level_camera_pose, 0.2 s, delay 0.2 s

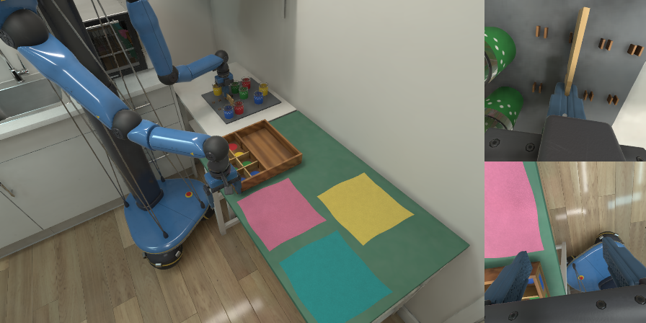R -112 759 580, 0 100 0, -86 0 -51, 94. L -154 872 1410, 0 100 0, -88 0 -48, 4. Base. Camera 920, -5 71 70, 100 7 0
R472690395500600500414500449094 L462718602500600500412500452004 B500500500

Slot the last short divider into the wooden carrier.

L462705602500600500412500452000
